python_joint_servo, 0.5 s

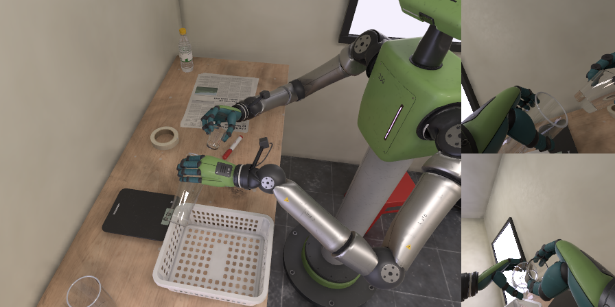R joints 30 30 -35 105 16 -6 81, 610 -37 256, 37 92 -11, 77 -24 60, 37, tips 15 19 124, 24 71 125, 5 71 125, -10 42 56, -22 42 51. L joints 50 33 -45 101 23 -39 49, 688 73 227, 55 -44 -71, -75 12 -65, 76, tips 16 3 125, 20 -88 125, 3 -88 126, -12 -86 122, -27 -85 109. Camera 682 617 893, -11 -66 -74, -98 18 -1
right.servo_j([0.520, 0.525, -0.607, 1.841, 0.288, -0.101, 1.421])
right.gripper.move(0.037)
right.move_thumb(0.015, 0.019, 0.124)
right.move_index(0.024, 0.071, 0.125)
right.move_middle(0.005, 0.071, 0.125)
right.move_ring(-0.010, 0.042, 0.056)
right.move_little(-0.022, 0.042, 0.051)
left.servo_j([0.872, 0.574, -0.790, 1.755, 0.397, -0.689, 0.859])
left.gripper.move(0.076)
left.move_thumb(0.016, 0.003, 0.125)
left.move_index(0.020, -0.088, 0.125)
left.move_middle(0.003, -0.088, 0.126)
left.move_ring(-0.012, -0.086, 0.122)
left.move_little(-0.027, -0.085, 0.109)

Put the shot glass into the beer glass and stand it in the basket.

right.servo_j([0.534, 0.462, -0.615, 1.783, 0.266, -0.068, 1.402])
right.gripper.move(0.022)
right.move_thumb(0.018, 0.052, 0.114)
right.move_index(0.022, 0.054, 0.121)
right.move_middle(0.005, 0.055, 0.119)
right.move_little(-0.021, 0.042, 0.051)
left.servo_j([0.868, 0.595, -0.809, 1.771, 0.374, -0.679, 0.830])
left.gripper.move(0.062)
left.move_thumb(0.013, -0.030, 0.125)
left.move_index(0.021, -0.070, 0.124)
left.move_middle(0.004, -0.078, 0.124)
left.move_ring(-0.012, -0.081, 0.122)
